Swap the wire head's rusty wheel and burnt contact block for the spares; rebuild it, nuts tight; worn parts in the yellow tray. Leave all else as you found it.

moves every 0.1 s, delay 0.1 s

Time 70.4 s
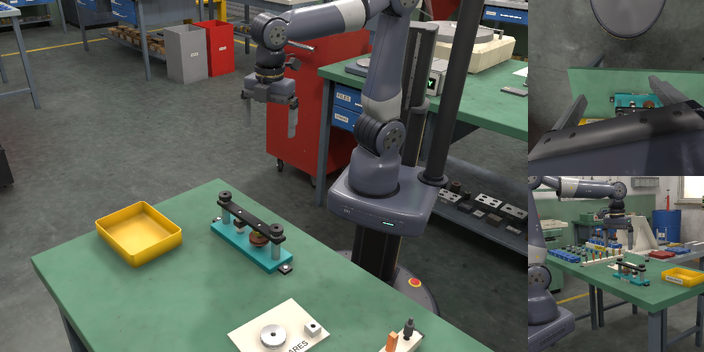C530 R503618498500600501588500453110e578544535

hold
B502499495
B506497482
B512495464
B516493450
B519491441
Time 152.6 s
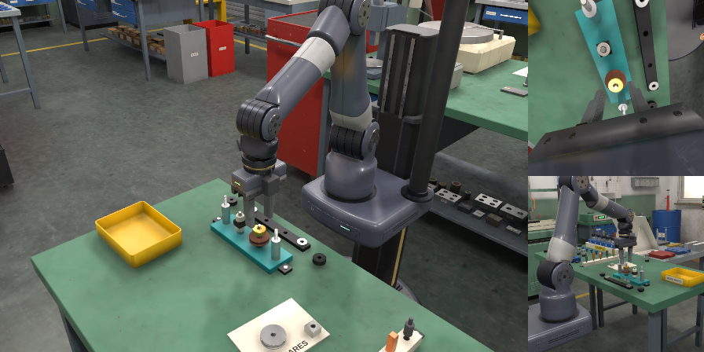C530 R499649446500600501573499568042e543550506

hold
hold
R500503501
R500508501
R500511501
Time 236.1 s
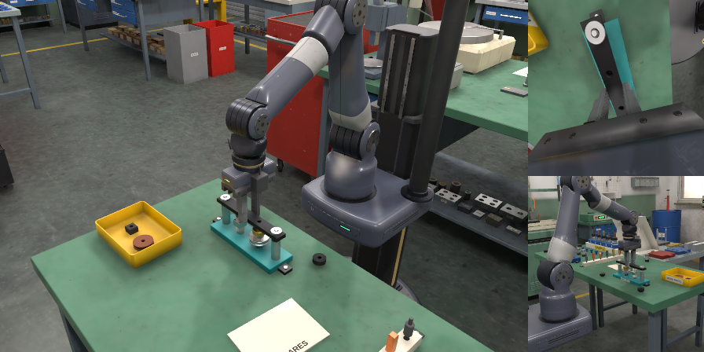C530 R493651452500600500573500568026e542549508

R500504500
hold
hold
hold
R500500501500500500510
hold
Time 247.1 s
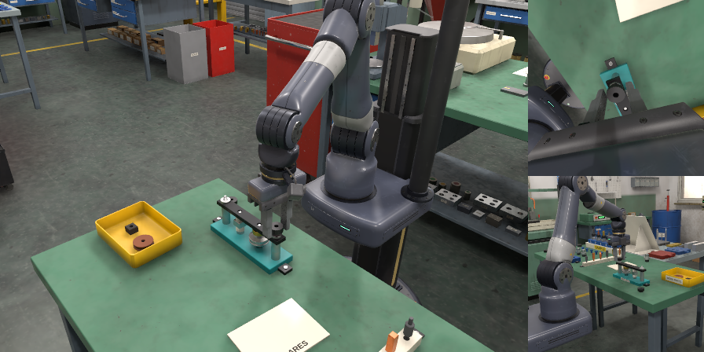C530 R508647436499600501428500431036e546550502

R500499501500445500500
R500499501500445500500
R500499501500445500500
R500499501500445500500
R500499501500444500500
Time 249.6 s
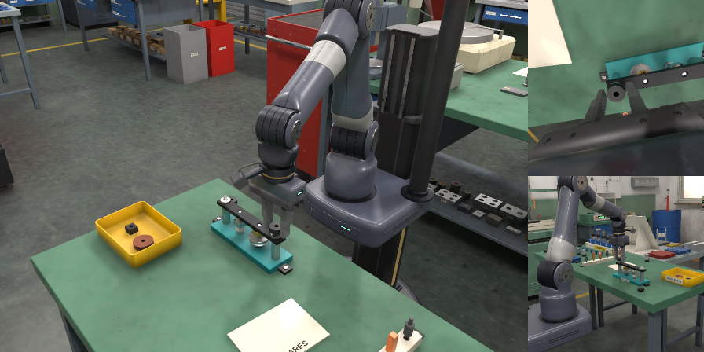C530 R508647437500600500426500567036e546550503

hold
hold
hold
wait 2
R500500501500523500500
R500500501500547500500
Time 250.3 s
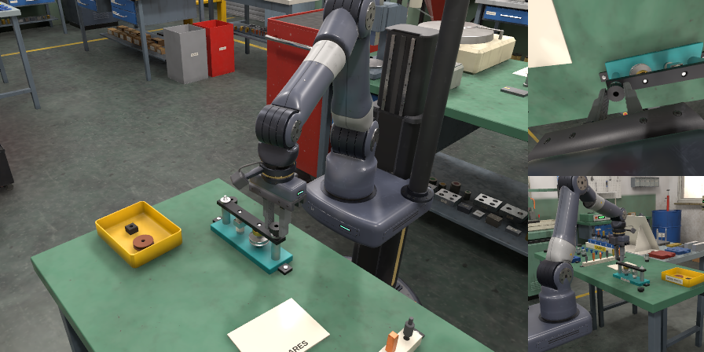C530 R508647437500600500429500570029e546550503

R500500501500555500500
R500500501500555500500
R500500501500555500500
R500500501500555500500
R500500501500555500500
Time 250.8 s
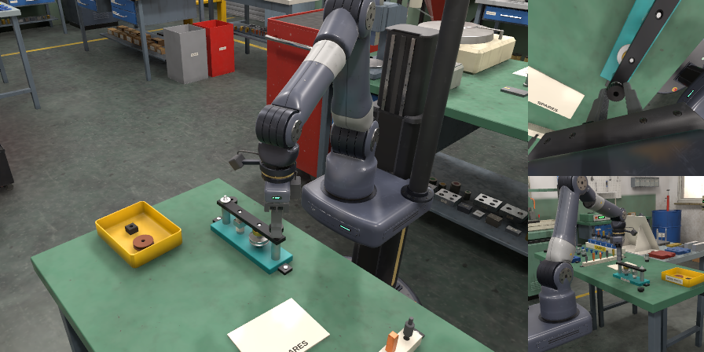C530 R508647437500600500514500599029e546550503

R500500501500555500500
R500500501500555500500
R500500501500556500500
R500500501500556500500
R500500501500555500500
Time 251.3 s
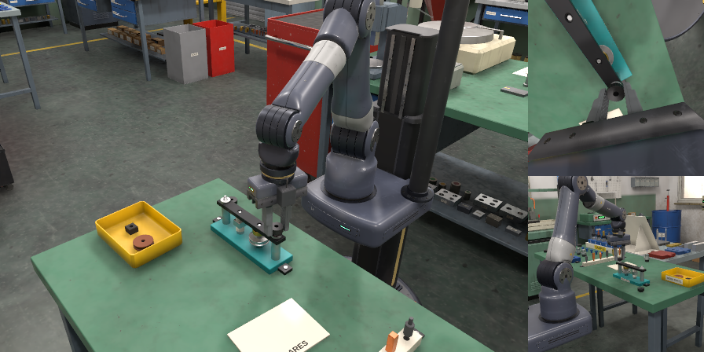C530 R508647437499600500596500528029e546550503

R500500501500555500500
R500500501500555500500
R500500501500556500500
R500500501500555500500
R500500501500555500500
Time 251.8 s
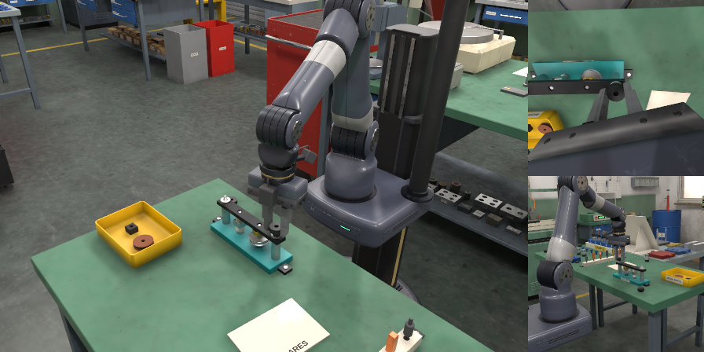C530 R508647437499600501572501431029e546550502

R500500501500555500500
R500500501500555500500
R500500501499555500500
R500500501499555500500
R500500501500556500500
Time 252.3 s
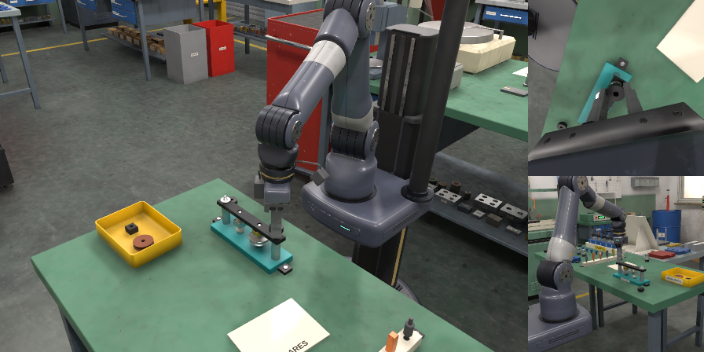C530 R508647437500600500476500403029e546550502

R500500501500555500500
R500500501500555500500
R500500500500555500500
R500500500500555500500
R500500500500555500500
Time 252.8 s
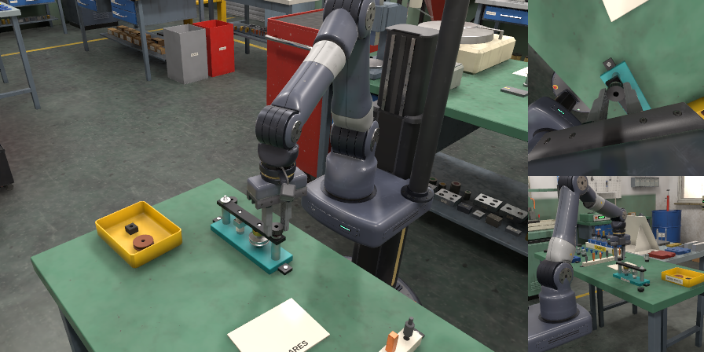C530 R508647437500600501407500462029e546550502

R500500500500551500510
R500500500500532500508
R500499501500511500500
R500499501
R500499501500496500500
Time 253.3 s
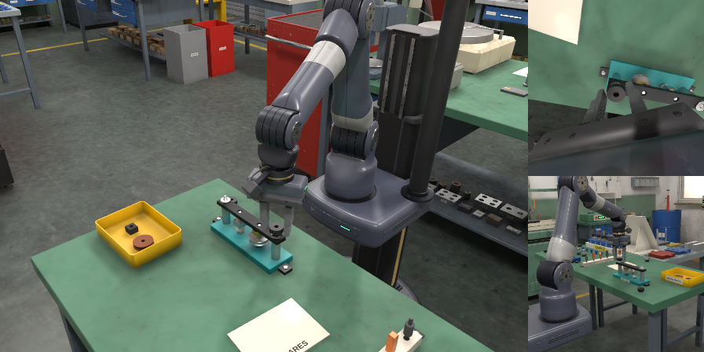C530 R508647437500600501405500531037e546550502

R500500501500476500500
R500500501500456500500
R500499501499447500500
R500499501499445500500
R500499501500445500500
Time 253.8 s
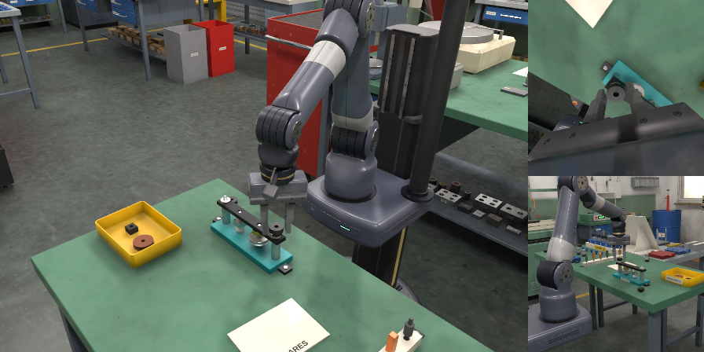C530 R508647437500600500403500476037e546550502

R500500501500445500500
R500500501500445500500
R500499501500445500500
R500499500500445500500
R500500501500446500500
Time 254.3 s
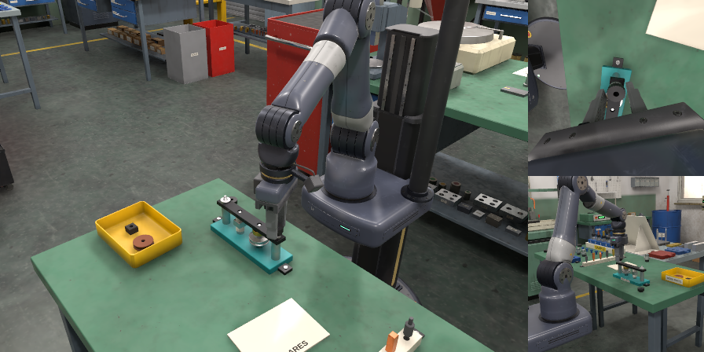C530 R508647437500600500472500404037e546550503

R500500501500445500500
R500499501500445500500
R500499501500446500500
R500500501500444500500
R500500501500445500500
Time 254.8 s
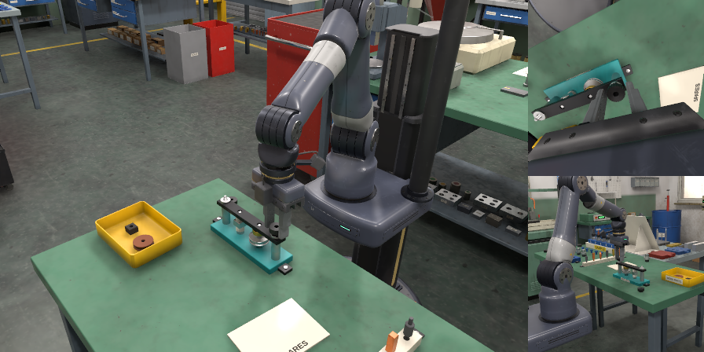C530 R508647437500600500569500428037e546550502

R500500501500445500500
R500499501500445500500
R500499501500445500500
R500499500500445500500
R500500500500445500500
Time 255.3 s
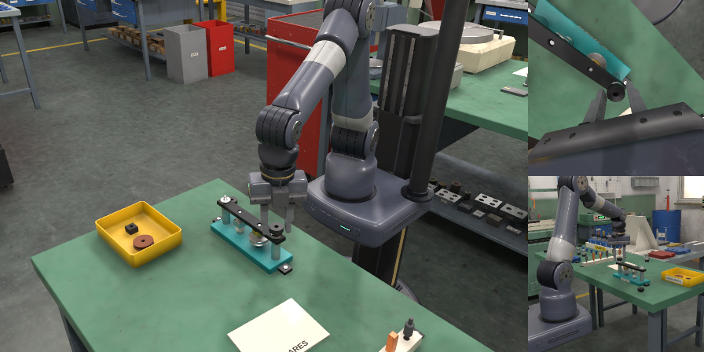C530 R508647437500600501597500524037e546550502

R500500501500445500500
R500499501500445500500
R500499501499445500500
R500499501499445500500
R500499501500446500500
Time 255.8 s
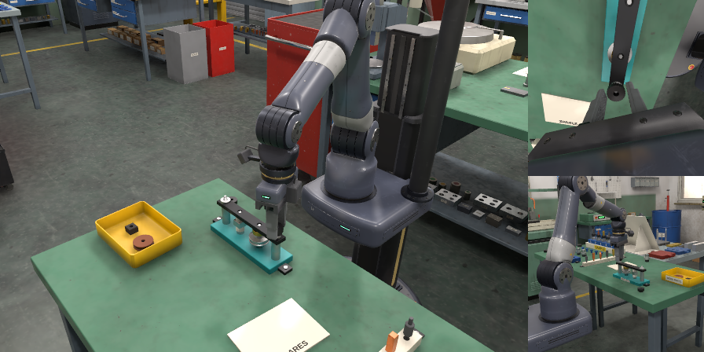C530 R508647437500600500518500598037e546550503

R500500501500444500500
R500500501500445500500
R499500501500450500500
R500499501500468500500
R500499501
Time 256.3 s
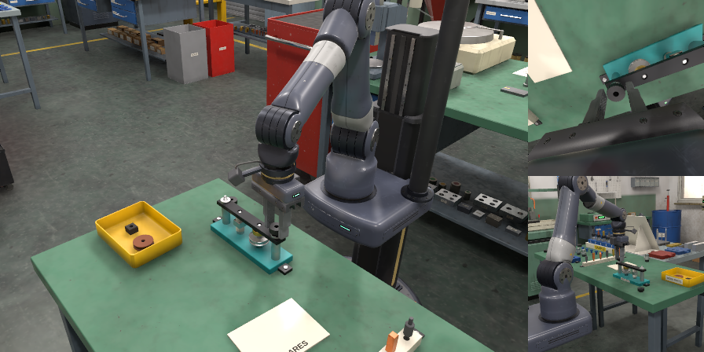C530 R508647437500600501429500570037e546550502

hold
R500500500500500500464
hold
hold
R500499501
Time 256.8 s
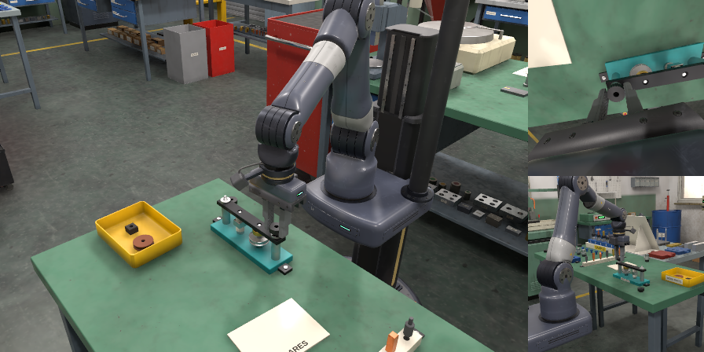C530 R508647437500600501426499567029e546550502

hold
hold
R500499501499523500500
R500499501499547500500
R500499501500555500500
R500499501500555500500
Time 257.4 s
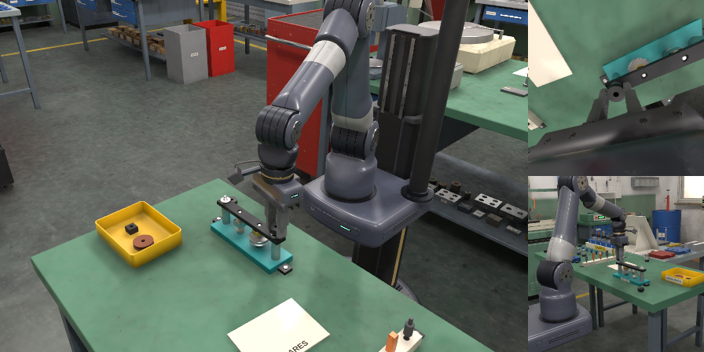C530 R508647437500600500453500588028e546550502

R500499501500555500500
R500499501500556500500
R500499501500555500500
R500499501500555500500
R500499501500556500500
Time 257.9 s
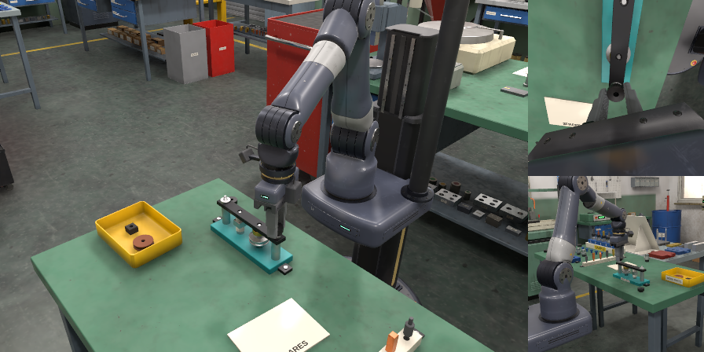C530 R508647437500600500552500585028e546550502

R500499500500555500500
R500499500500555500500
R500499500500555500500
R500499500500556500500
R500499500500555500500
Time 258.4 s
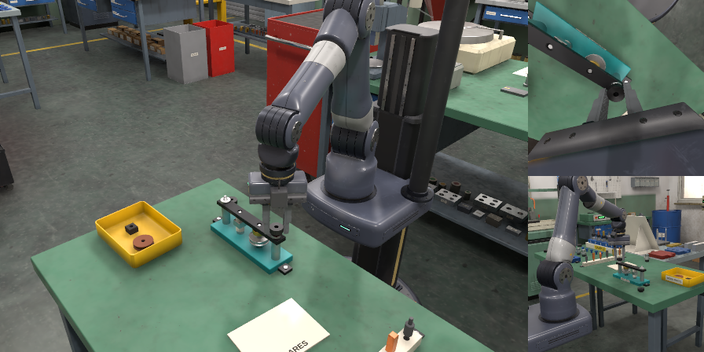C530 R508647437500600500600500497028e546550502

R500499500500554500500
R500499500500556500500
R500499501500555500500
R500499501500554500500
R500499501500555500500
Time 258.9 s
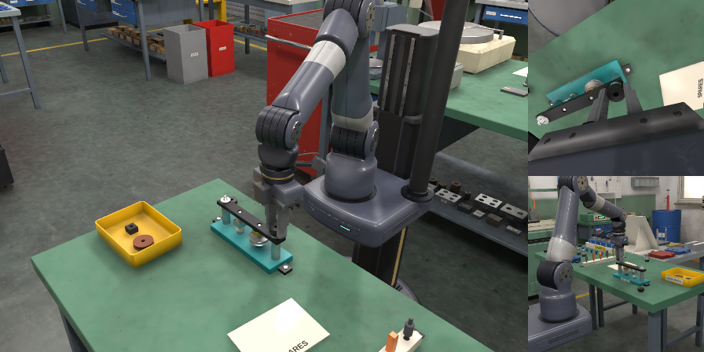C530 R508647437500600500547500412028e546550502

R500499501500555500500
R500499501500555500500
R500499501500555500500
R500499501500555500500
R500499501500555500500
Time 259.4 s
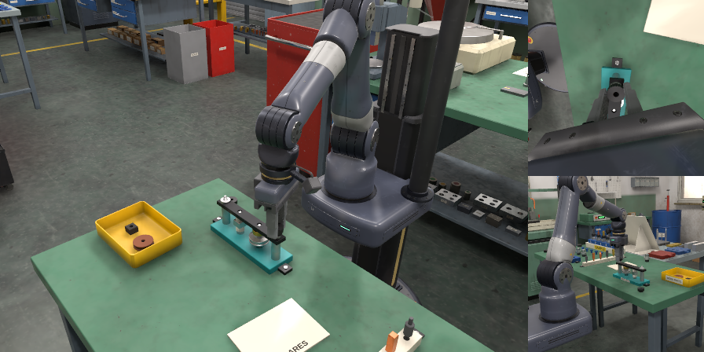C530 R508647437500600500438500421028e546550502

R500499501500554500500
R500499501500555500500
R500499501500555500500
R500499501500551500510
R500499501500533500508
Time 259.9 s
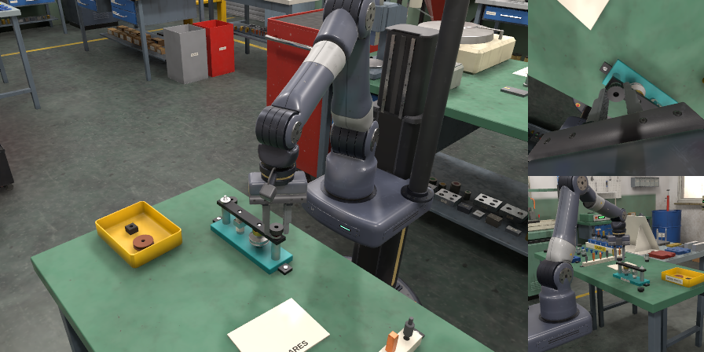C530 R508647437500600500400500502028e546550502

hold
hold
R500500501500496500500
R500500501500477500500
R500500501500456500500
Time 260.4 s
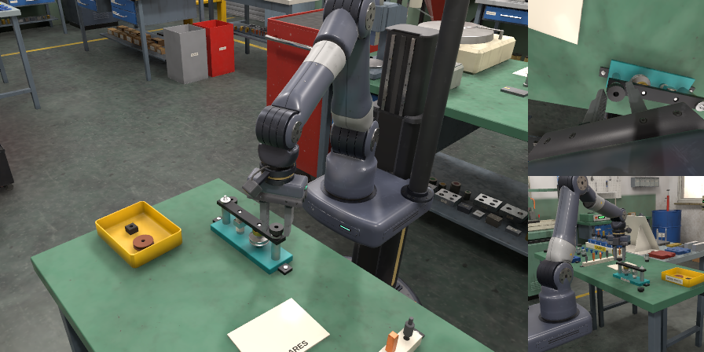C530 R508647437500600500403500525036e546550502

R500499501500447500500
R500499501500446500500
R500499501500445500500
R500500501500445500500
R500500501500445500500
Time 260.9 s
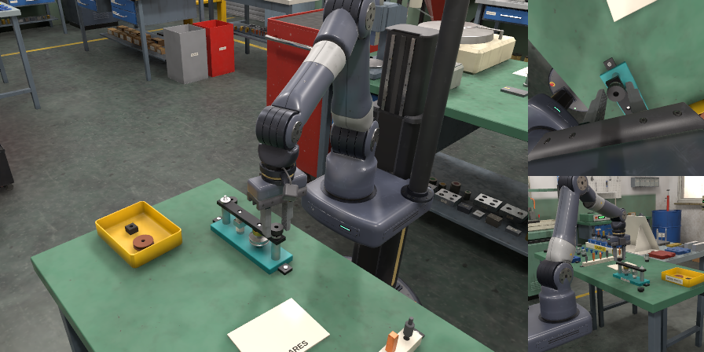C530 R508647437500600500420500439036e546550502

R500500501500445500500
R500499500500445500500
R500499500500445500500
R500499501500444500500
R500500501500445500500
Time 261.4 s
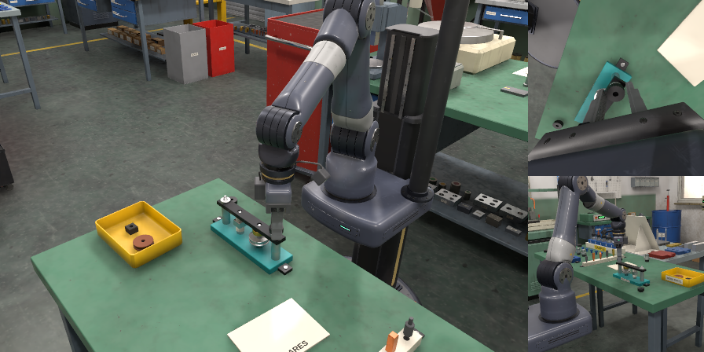C530 R508647436499600500513500401036e546550502

R500500501500445500500
R500500501500446500500
R500499501500446500500
R500499501500445500500
R500499501500445500500
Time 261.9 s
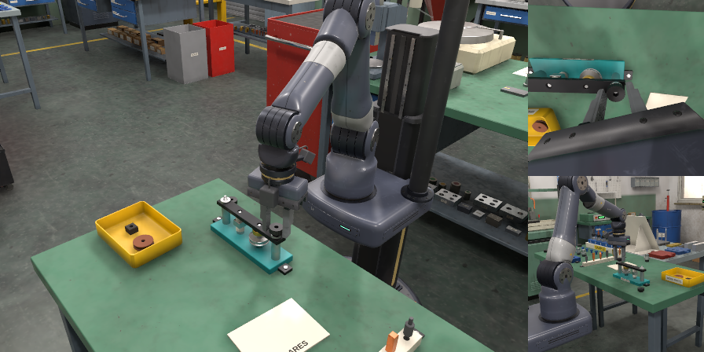C530 R508647437500600500592500462036e546550502

R500499501500444500500
R500500501500445500500
R500500501500444500500
R500500501500445500500
R500499501500444501500
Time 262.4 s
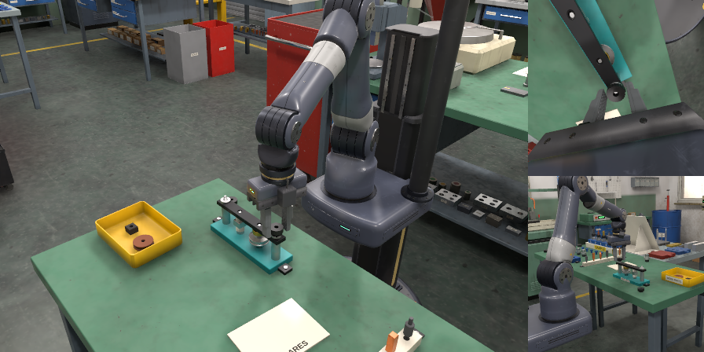C530 R508647437500600500580500560036e546550502

R500499501500445501500
R500499501500445500500
R500500500500445500500
R500500500500444500500
R500499501500446500500
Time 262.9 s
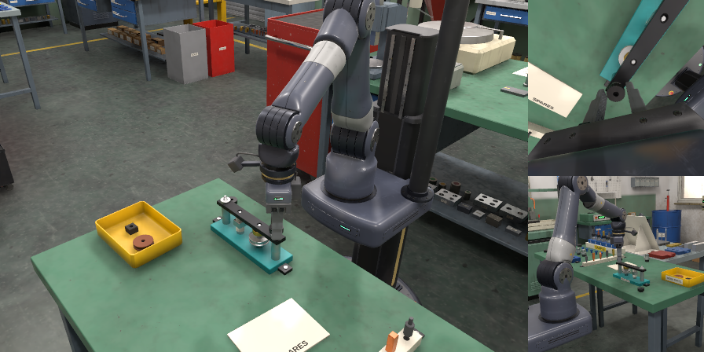C530 R508647437499600500486500599036e546550502

R500499501500449500500
R500499501500467500500
hold
hold
R500500501500500500464
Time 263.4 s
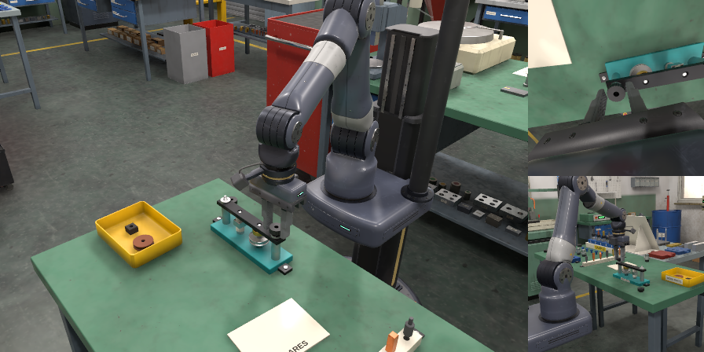C530 R508647437499600501426499567036e546550502

hold
hold
hold
hold
hold
R500499501499524500500
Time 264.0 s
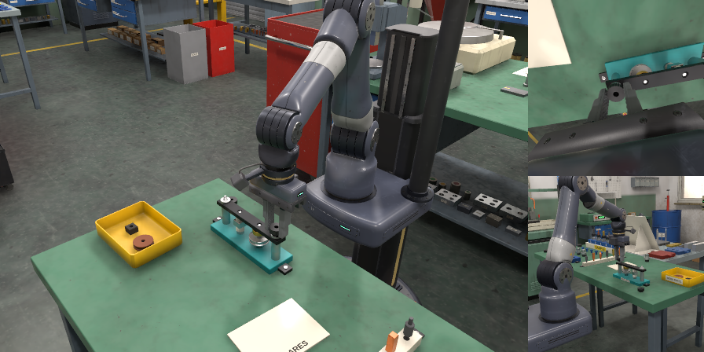C530 R508647437499600501426499567028e546550502

R500499501499547500500
R500499501500554500500
R500499501500555500500
R500499501499556500500
R500499501499556500500
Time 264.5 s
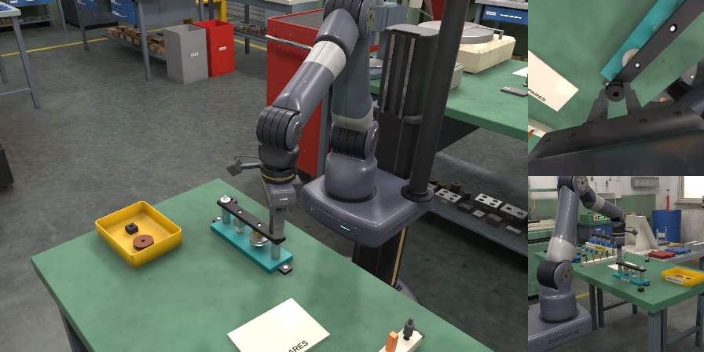C530 R508647437499600501492499600028e546550502

R500499501499556500500
R500499501499555500500
R500499501499555500500
R500499501499556500500
R500499501500555500500
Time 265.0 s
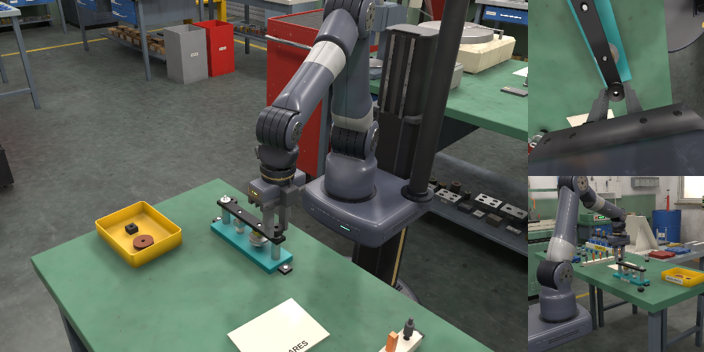C530 R508648437500600501588500547028e546550502

R500499501500555500500
R500499501500556500500
R500499501500555500500
R500499501500555500500
R500499501500555500500
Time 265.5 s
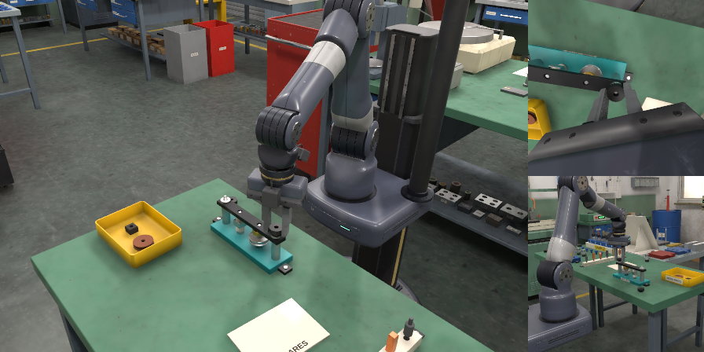C530 R508648437500600500585500447028e546550502

R500499501500555500500
R500499501500555500500
R500499501500555500500
R500499501500555500500
R500499501500555500500
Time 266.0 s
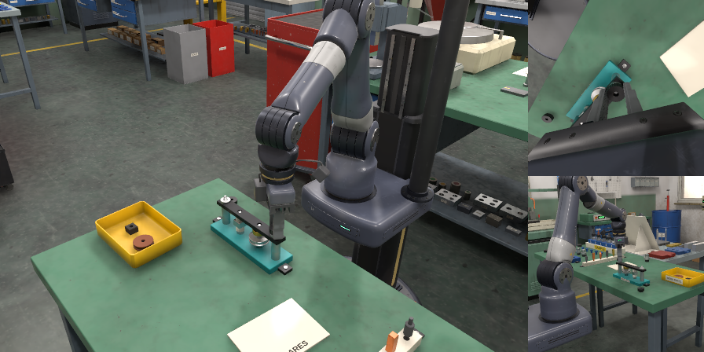C530 R508648437500600500496500400028e546550502

R500499501500555500500
R500499501500556500500
R500499501500554500500
R500499501500555500500
R500499501500556500500
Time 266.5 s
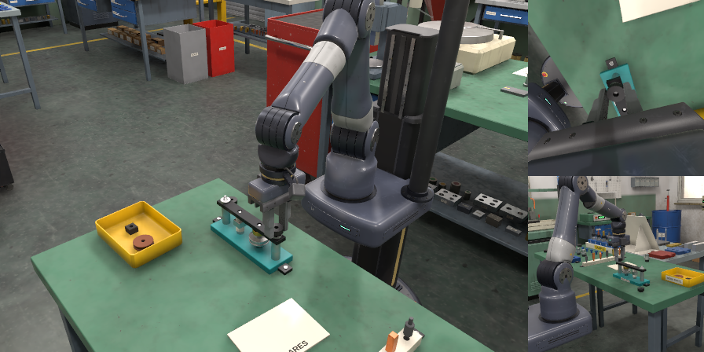C530 R508648437500600500412500452028e546550502

R500499501500556500500
R500499501500550500510
R500499501500532500508
hold
hold
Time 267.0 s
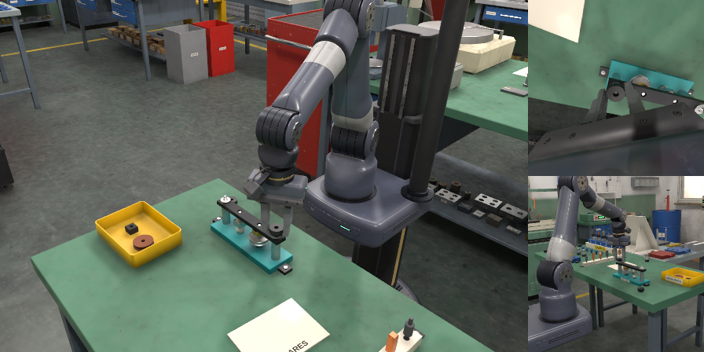C530 R508648437500600500405500531036e546550502

R500500501500496500500
R500500501500477500500
R500500501500457500500
R500500500500448500500
R500499500500447500500
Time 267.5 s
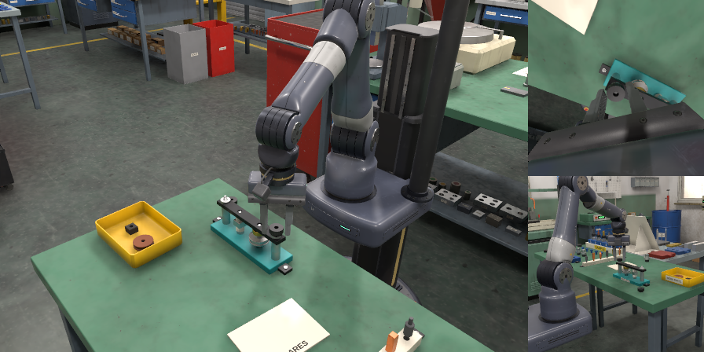C530 R508648437500600500401500487036e546550502

R500499501500447500500
R500499501500447500500
R500500501500446500500
R500500501500446500500
R500499501500447500500
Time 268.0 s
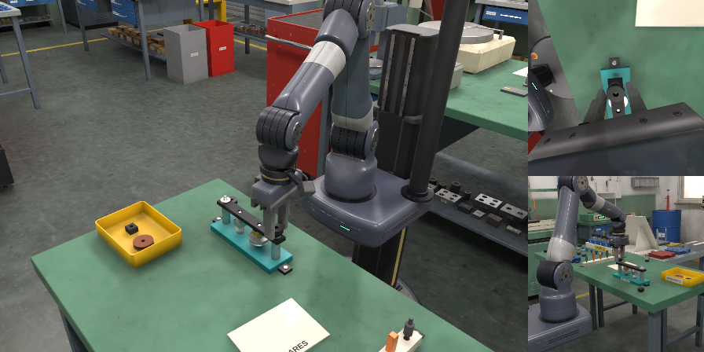C530 R508648437499600500450500413036e546550502

R500499501500447500500
R500499501500447500500
R500500501500446500500
R500500501500446500500
R500500501500446500500
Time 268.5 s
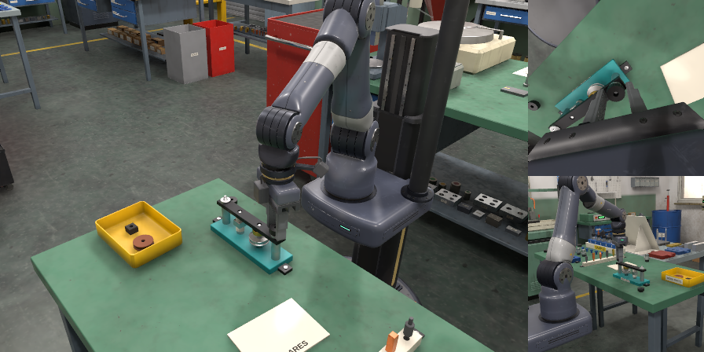C530 R508648437499600500547500412036e546550502

R500499501500446500500
R500499501500445500500
R500499501500446500500
R500500501500446500500
R500500501500446500500
